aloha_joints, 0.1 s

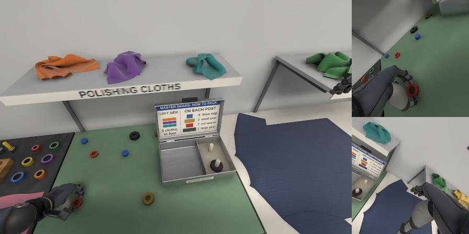R joints 28 89 8 114 89 -90 23, 428 -435 448, 0 0 -100, 100 0 0, 96, tips 15 -12 123, 21 106 124, 4 106 125, -13 107 122, -28 104 102. L joints 37 88 -93 119 -4 -30 93, 350 395 14, 0 0 -100, -100 2 0, 30, tips 15 -23 124, 24 -67 125, 7 -69 125, -10 -40 61, -21 -40 56. Torso joints 762. Head 0 43. Camera 133 0 678, 73 0 -68, 0 -100 0
[0.652, 1.538, -1.616, 2.074, -0.078, -0.525, 1.630, 0.32, 0.015, -0.023, 0.124, 0.024, -0.067, 0.125, 0.007, -0.069, 0.125, -0.010, -0.040, 0.061, -0.021, -0.040, 0.056, 0.489, 1.557, 0.142, 1.981, 1.553, -1.563, 0.410, 1.00, 0.015, -0.012, 0.123, 0.021, 0.106, 0.124, 0.004, 0.106, 0.125, -0.013, 0.107, 0.122, -0.028, 0.104, 0.102, 0.762, 0.000, 0.750]

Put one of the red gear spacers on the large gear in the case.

[0.652, 1.537, -1.616, 2.073, -0.080, -0.524, 1.631, 0.16, 0.016, -0.038, 0.121, 0.023, -0.059, 0.123, 0.006, -0.062, 0.123, -0.010, -0.040, 0.058, -0.020, -0.041, 0.054, 0.489, 1.560, 0.140, 1.982, 1.555, -1.560, 0.410, 1.00, 0.015, -0.012, 0.123, 0.021, 0.106, 0.124, 0.004, 0.106, 0.125, -0.013, 0.107, 0.122, -0.028, 0.104, 0.102, 0.762, 0.000, 0.750]
